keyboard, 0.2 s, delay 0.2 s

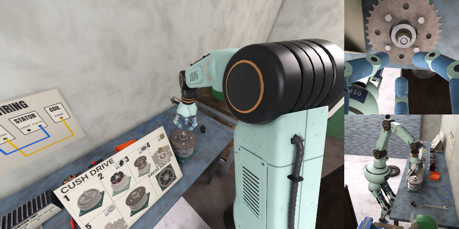R 70 459 481, 0 100 0, 95 0 30, 32, tips 0 -25 146, 21 12 147, -21 12 147. Base. Camera 1534, 0 63 78, 100 0 0

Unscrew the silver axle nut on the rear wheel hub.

> f8 w2 e6
